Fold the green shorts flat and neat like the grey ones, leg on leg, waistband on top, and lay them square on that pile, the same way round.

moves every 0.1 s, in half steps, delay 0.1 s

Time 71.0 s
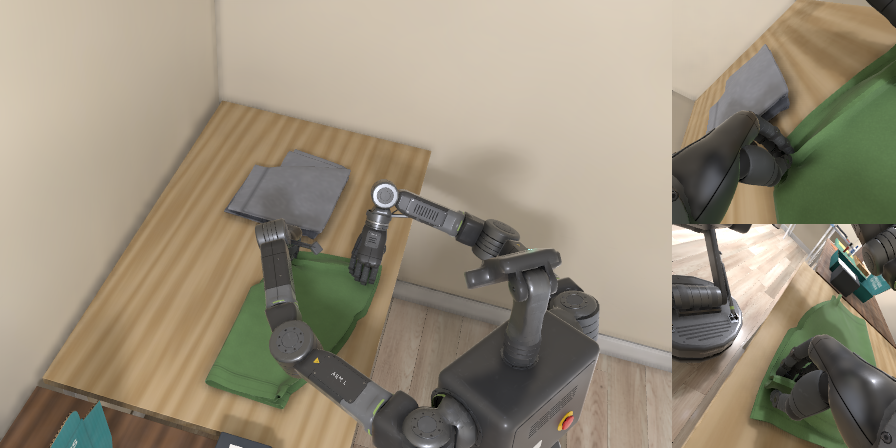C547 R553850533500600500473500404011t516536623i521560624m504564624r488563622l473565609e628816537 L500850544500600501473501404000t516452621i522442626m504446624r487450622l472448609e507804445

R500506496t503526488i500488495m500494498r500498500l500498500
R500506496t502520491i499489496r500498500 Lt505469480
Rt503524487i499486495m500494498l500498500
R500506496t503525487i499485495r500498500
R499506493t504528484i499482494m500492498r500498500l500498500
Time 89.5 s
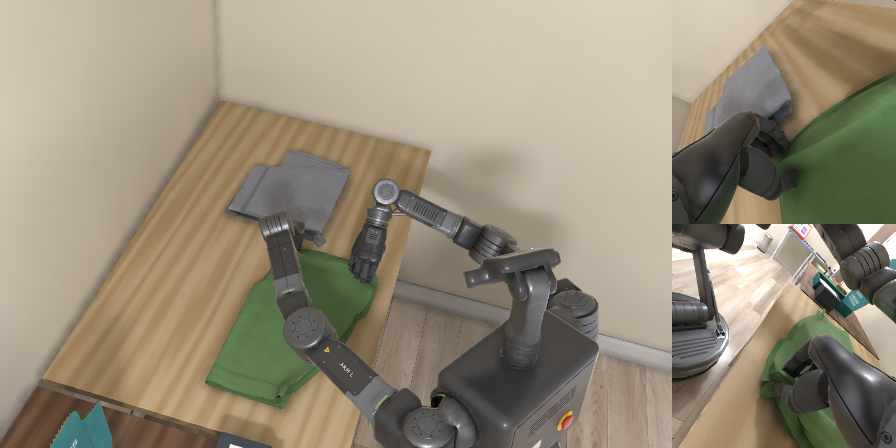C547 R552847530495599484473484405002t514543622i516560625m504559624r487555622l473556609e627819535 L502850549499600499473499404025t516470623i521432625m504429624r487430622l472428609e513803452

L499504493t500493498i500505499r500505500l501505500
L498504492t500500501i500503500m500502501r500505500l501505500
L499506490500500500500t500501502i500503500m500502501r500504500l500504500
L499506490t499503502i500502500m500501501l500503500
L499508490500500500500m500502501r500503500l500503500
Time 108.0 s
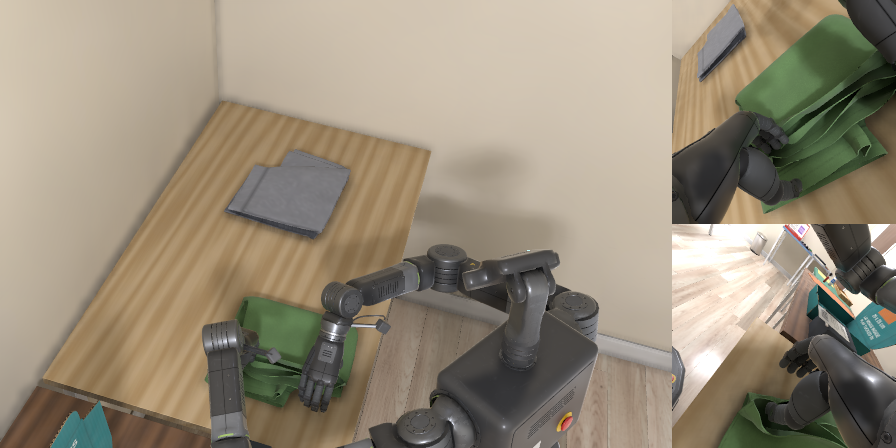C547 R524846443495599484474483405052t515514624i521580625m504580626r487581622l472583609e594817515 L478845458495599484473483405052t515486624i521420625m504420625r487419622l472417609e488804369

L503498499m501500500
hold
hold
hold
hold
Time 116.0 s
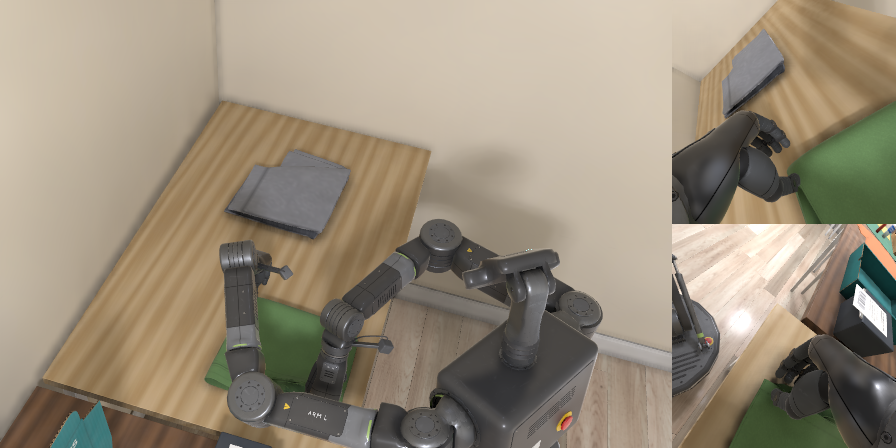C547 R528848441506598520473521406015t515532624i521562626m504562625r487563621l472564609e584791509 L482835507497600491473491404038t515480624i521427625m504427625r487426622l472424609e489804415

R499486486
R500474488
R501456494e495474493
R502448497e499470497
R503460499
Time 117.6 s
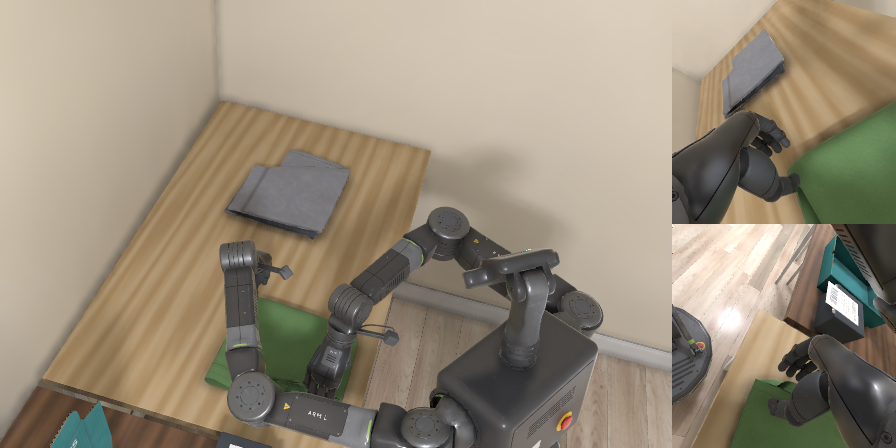C547 R529836445509598518454520413039t515520624i521574626m504573625r487574621l472576609e588783514 L482835507497600492473491404038t515480624i521427625m504427625r487426622l472424609e489804415

R508488527499528502500e522480522
R508488530499528502500
R509490533499530502500
R510490531499530502500
R507488532499532502500
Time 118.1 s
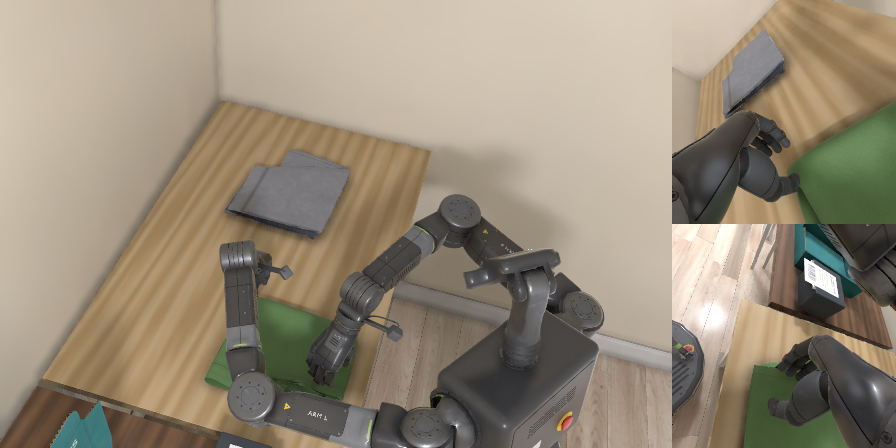C547 R530834452512598515436519426039t515520624i521574626m504573625r487574621l472576609e593779519 L482835507497600492473491404038t515480624i521427625m504427625r487426622l472424609e489803415

R507488532499532502500
R509490533499534502500
R509490533499536502500e525476517
R509490533499536502500
R506490533499536502500
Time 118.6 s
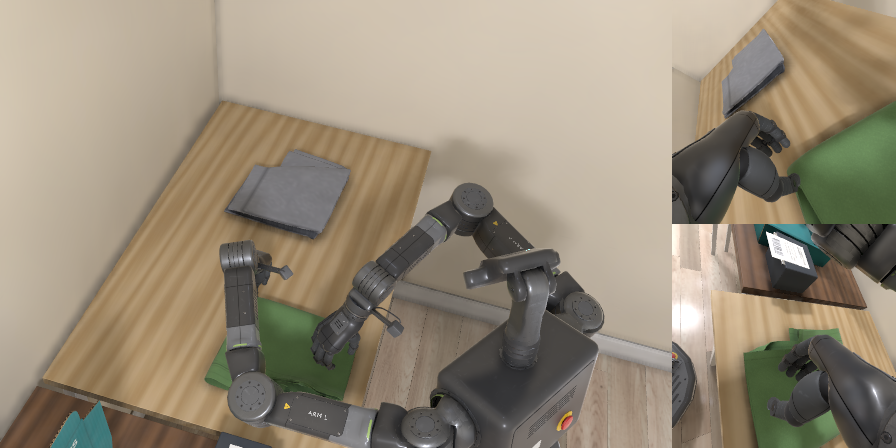C547 R532832461514599509414517451039t515520624i521574626m504573625r487574621l472576609e601773525 L482835507497600491473491404038t515480624i521427625m504427625r487426622l472424609e489804415

R506490533500536500500
R507490532500536500500
R508492530499538502500
R508492530499538502500
R507494529499540502500e514480503
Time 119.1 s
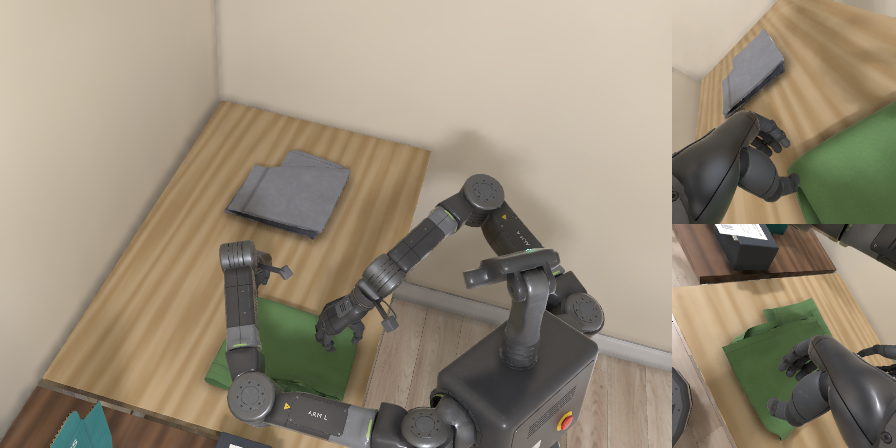C547 R533830469515599503403516481039t515520624i521574626m504573625r487574621l472576609e606770527 L482835507497600492473491404038t515480624i521427625m504427625r487426622l472424609e489803415

R505494528499540502500
R506494526501540503500
R507496525499540502500
R505496524499540502500
R503498523502540501500
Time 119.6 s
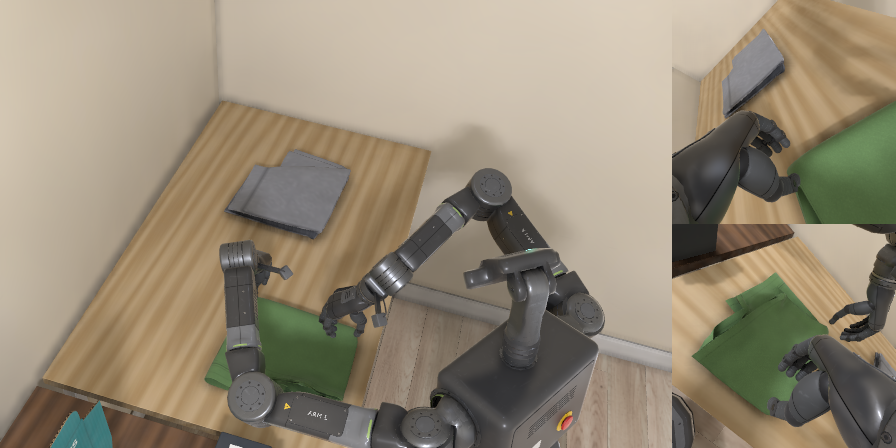C547 R534830475514599497402514513039t515520624i521574626m504573625r487574621l472576609e608766528 L482835507497600492473491404038t515480624i521427625m504427625r487426622l472424609e489803415

R504498521502540501500
R503498520502538501500e493486489
R503498520502538501500e494484490
R503498520502540501500
R504500518502540501500
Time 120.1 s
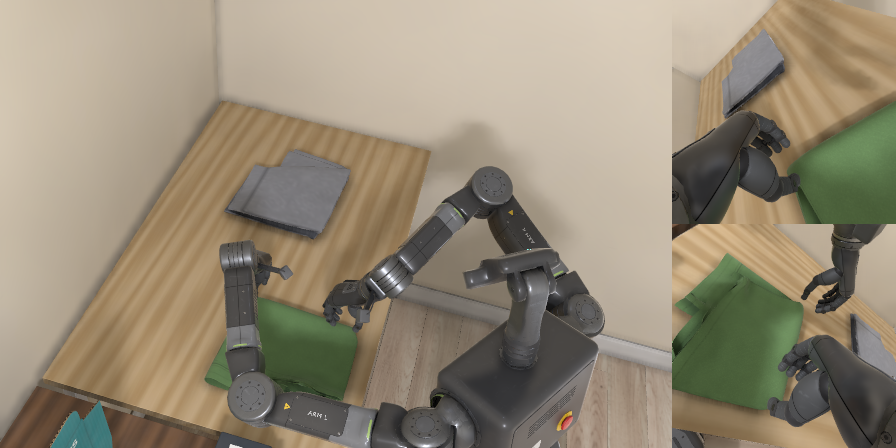C547 R534830481511599494414513550039t515520624i521574626m504573625r487574621l472576609e607762525 L482835507497600491473491404038t515480624i521427625m504427625r487426622l472424609e489803415

R504500518502538501500
R504500518502538501500
R502500517502538501500
R502500517502538501500
R503502515502536501500e485492487
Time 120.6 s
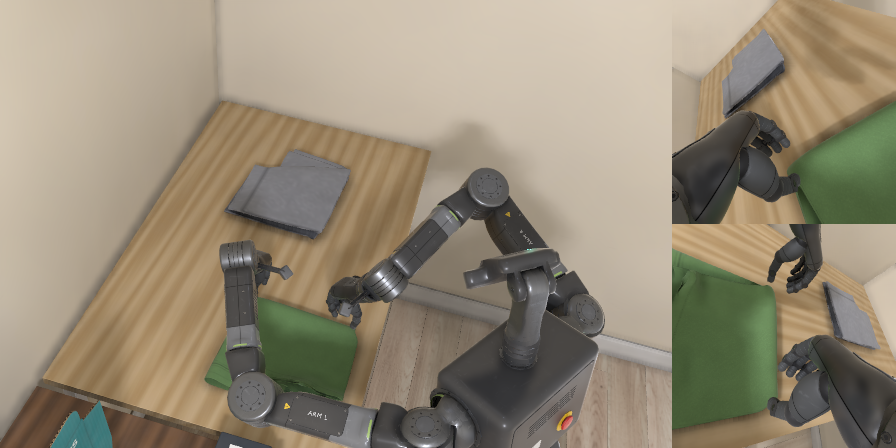C547 R534830485508599492433512573039t515520624i521574626m504573625r487574621l472576609e605761523 L482835507497600491473491404038t515480624i521427625m504427625r487426622l472424609e489803415

R502502513502534501500
R501502514502534501500
R502502513500534500500
R503504511500534500500
R501504510502532501500
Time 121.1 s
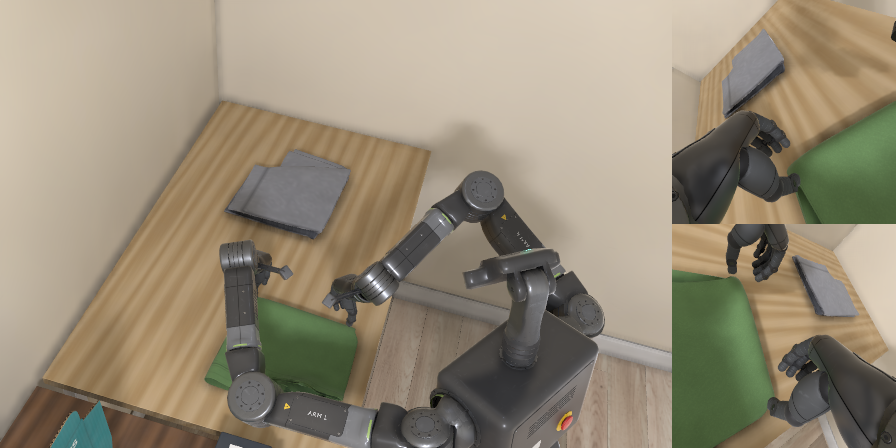C547 R534831489505599490459511591039t515520624i521574626m504573625r487574621l472576609e601761520 L482835507497600491473491404038t515480624i521427625m504427625r487426622l472424609e489803415

R500504509502530501500
R500504509502530501500
R500502509502530501500
R501502507502528501500
R500502504500526500500e485528498
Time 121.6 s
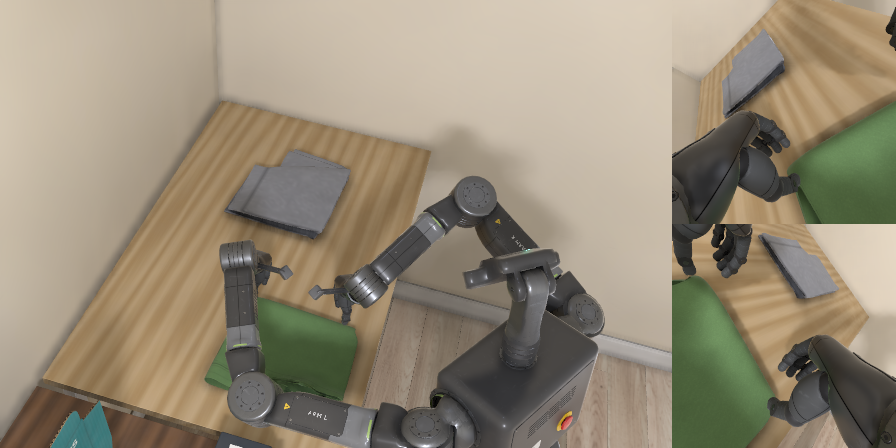C547 R533833491502600491485510598039t515520624i521574626m504573625r487574621l472576609e597762517 L482835507497600491473491404038t515480624i521427625m504427625r487426622l472424609e489803415

R500504504500524500500e485544505 Le500494500
R500506504500522500500e485548505
R500504504502520501500e486542501
R501504503502520501500e487538499
R501502503502518501500
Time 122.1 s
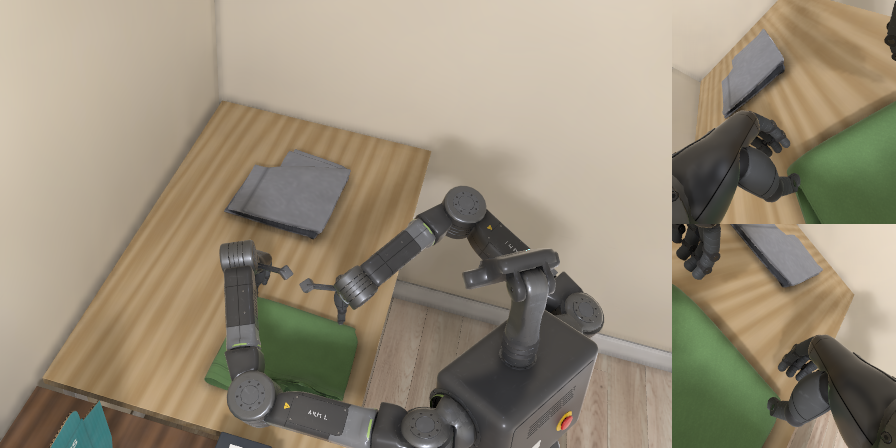C547 R532834493499600491507509599039t515520624i521574626m504573625r487574621l472576609e593773518 L482835507497600492473491404038t515480624i521427625m504427625r487426622l472424609e489803415

hold
R503498499500504500500
R503498499
hold
hold
R503502499 L503502499
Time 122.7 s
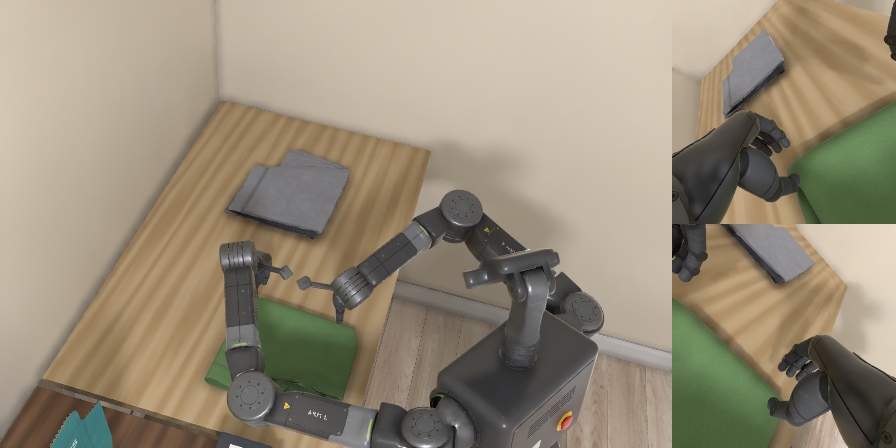C547 R532835493499600491512509599039t515520624i521574626m504573625r487574621l472576609e593774517 L482835507497600492473491404038t515480624i521427625m504427625r487426622l472424609e489803415

R503508499 L503506499
R503514499 L503512499
R502516501 L503514499
R502516501499502502500 L503518499
R501518498 L504518500
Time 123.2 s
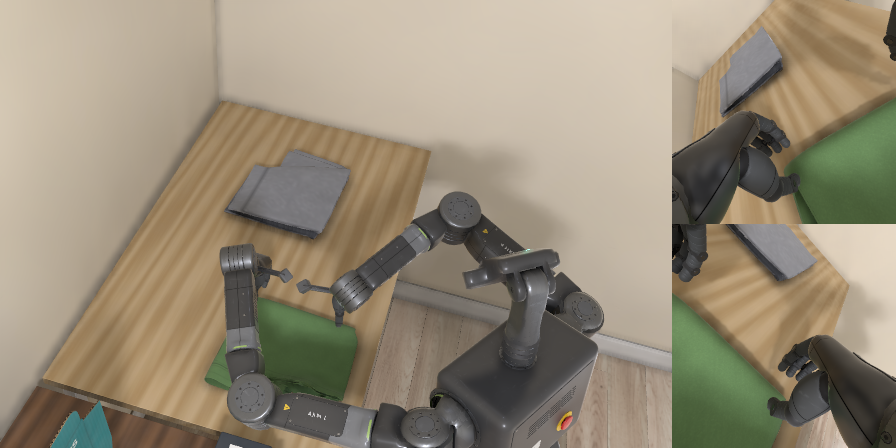C547 R532838493499600491512509599039t515520624i521574626m504573625r487574621l472576609e592776517 L482838507497600491473491404038t515480624i521427625m504427625r487426622l472424609e489804415

R501518498 L504518500
R501520498 L504518498
R503518499e496522500 L504518498
R503518499500502500500e496530502 L503516499498500499500
R502514501e498532503 L504514500
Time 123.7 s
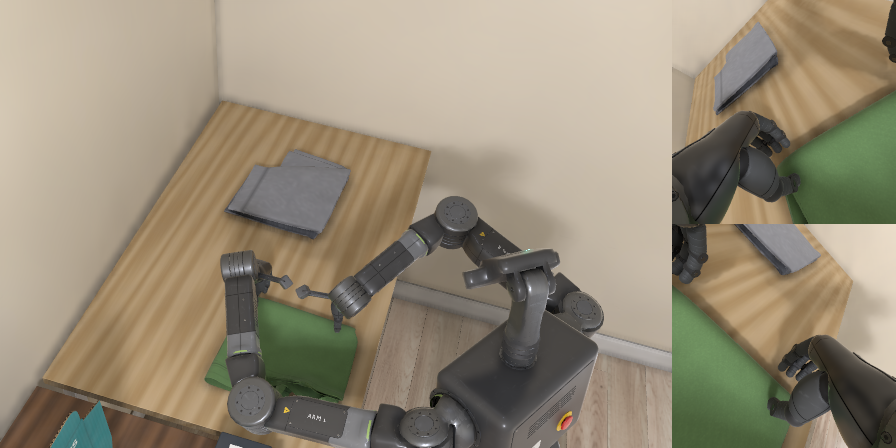C547 R532844492498600491513509599039t515520624i521574626m504573625r487574621l472576609e592781518 L483844507497600491473491404038t515480624i521427625m504427625r487426622l472424609e489807414

R502510501e499526502 L504510500
R503504499e500516500 L503504499
hold
hold
hold
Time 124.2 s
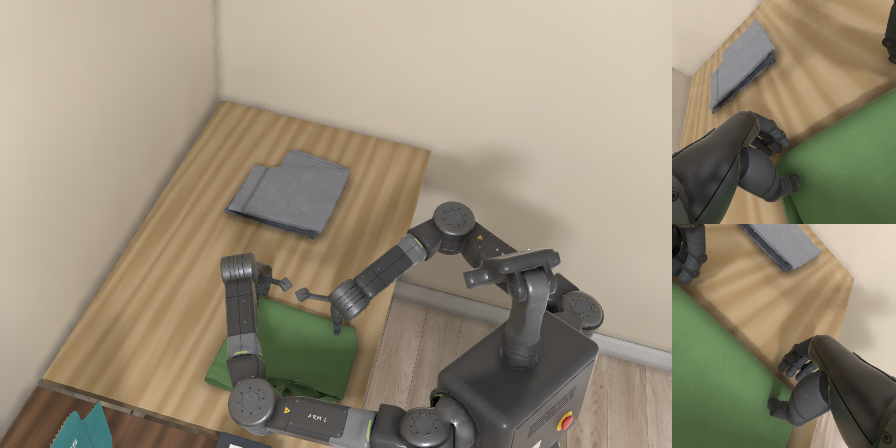C547 R531845492498600491513509599039t515520624i521574626m504573625r487574621l472576609e591785518 L483845507498600491473490404038t515480624i521427625m504427625r487426622l472424609e490808414

hold
R503500499 L503500499
R503502499 L503502499
R503504499 L503504499
R501504498 L503504499
R501506498 L503504499
R503506499 L501504498
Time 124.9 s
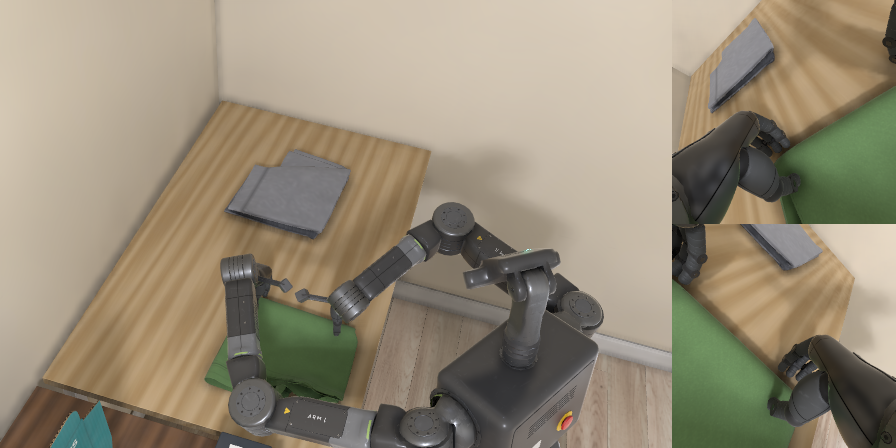C547 R531847492498600491513509599039t515520624i521574626m504573625r487574621l472576609e591785518 L483847507498600491473490404038t515480624i521427625m504427625r487426622l472424609e490808414

R503504499 L501504498
R503504499 L503504499
R503504499 L503504499
R502504501 L503504499
R502504501 L503504499
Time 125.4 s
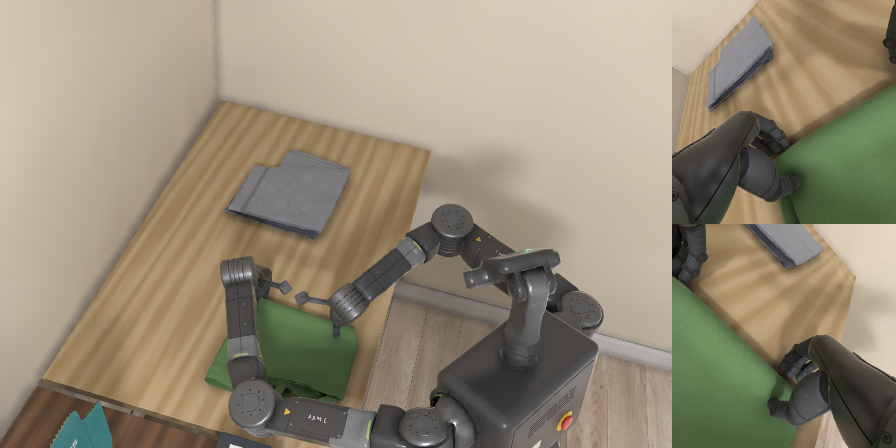C547 R531848492498600491513509599039t515520624i521574626m504573625r487574621l472576609e591786518 L483848507498600491473490404038t515480624i521427625m504427625r487426622l472424609e490809414

R503504499 L503504499
hold
Rt499500501
L503500499t501501500
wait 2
R503500499t500501500i500498500m500499500r500499500l500498500 L502500497t501498500i500502500m500501500r500505500l500505500
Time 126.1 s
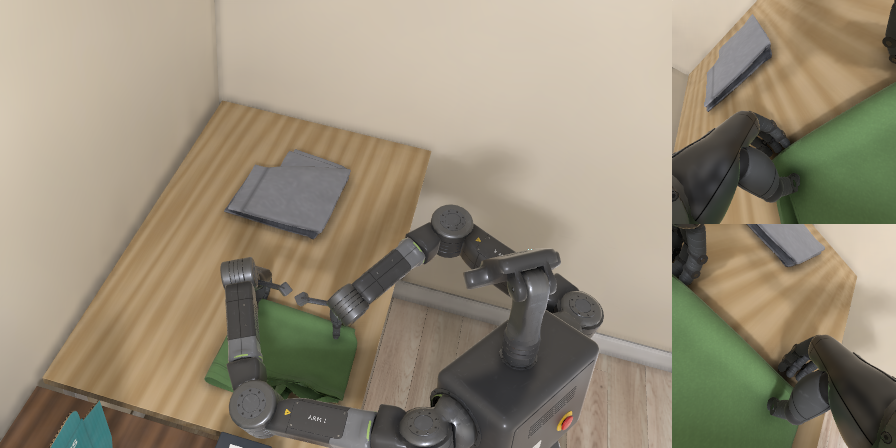C547 R531849492498600491513510599039t515520625i521574626m504573625r487574621l472576609e591787518 L483849506498600491473490404038t514480624i521427625m504427625r487426622l472424609e490810414

R502502497t500502500 Lt501493499i500504499m500502499r500507500l500507500
Rt500504499r500495500l500494500 L500500496502500501500t501500500i500501500m500501500r500503500l500502500
R503502495t500508498i500496499m500498499r500493500l500494500 L501502494t501494499i500504499m500502499r500504500l500503500
R503502495503500499500t500501500i500498500m500499500r500497500l500497500 L501502494503500499500t502484496i500508498m500504499
R503502495t500507499i500496499m500498500r500497500l500497500 L501502494t503474492i500514496m500508498l500503500
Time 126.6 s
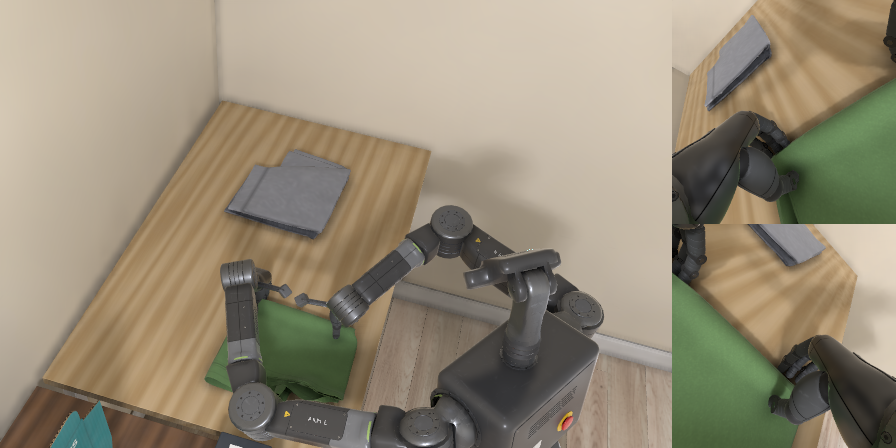C547 R531849491498600491513509599031t515524624i521570625m504571625r487568621l473570609e590787517 L482850505497600491473491404027t515473623i521433624m504430624r487433622l472430609e490810412

R502500497t501518496i500491498m500495499 Lt504468488i499516495m500509498r500502500l500502500
R502502497t503530489i500484495m500491497r500497500 L502500497t503477491m500508498r500503500l500503500
R502502497t503531487i500483495m500491497r500497500l500498500 L500500496t501486495i499512497m500506499r500504500l500504500
R503502495t502519492r500496500l500496500 L499502493t501491497i500512497r500505500l500504500
R502502492503500499500t501511496i499489497m500495499 L499502493503500499500t500492498i500512498r500505500l500504500
